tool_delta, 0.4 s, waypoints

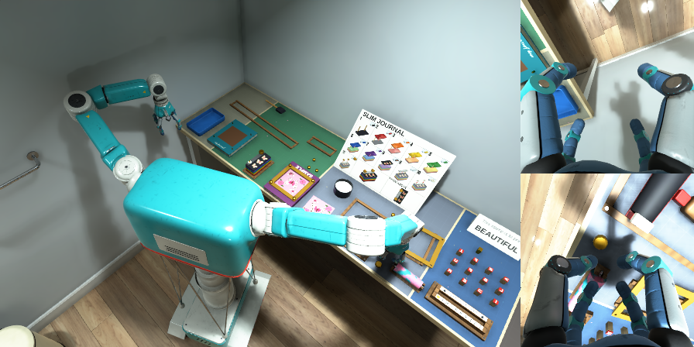R 467 1109 520, 0 100 0, 83 -1 55, 37, tips 0 -25 123, 24 0 123, 0 25 123, -25 0 123. L -422 986 1089, 0 100 -1, -33 -1 -94, 93, tips 0 53 123, 53 0 124, 0 -53 123, -54 0 123. Base. Camera 1194, 0 77 63, 100 1 0

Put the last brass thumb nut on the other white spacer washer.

R496501509500500500499t500500500i500500500m500500501r500500500 L500499500500500500499t500500500i500500500m500500500
